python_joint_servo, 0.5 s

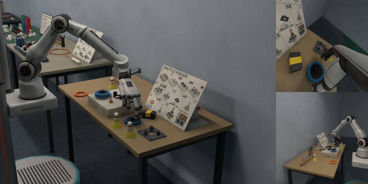R joints 38 33 96 -62 50 81, 507 -483 69, -1 2 -100, -13 -99 -2, 115, tips 21 -2 176, 34 134 178, 9 134 178, -14 57 94, -31 56 84. Torso joints 444. Base. Camera -449 -2086 875, 49 80 -35, 85 -53 0
arm.servo_j([0.669, 0.569, 1.680, -1.081, 0.869, 1.407])
arm.gripper.move(0.115)
arm.move_thumb(0.021, -0.002, 0.176)
arm.move_index(0.034, 0.134, 0.178)
arm.move_middle(0.009, 0.134, 0.178)
arm.move_ring(-0.014, 0.057, 0.094)
arm.move_little(-0.031, 0.056, 0.084)
torso.move(0.444)
base.move(0.000, 0.000, 0.000)

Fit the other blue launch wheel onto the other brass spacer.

arm.servo_j([0.668, 0.586, 1.687, -1.121, 0.854, 1.468])
arm.move_ring(-0.014, 0.057, 0.093)
arm.move_little(-0.030, 0.056, 0.084)
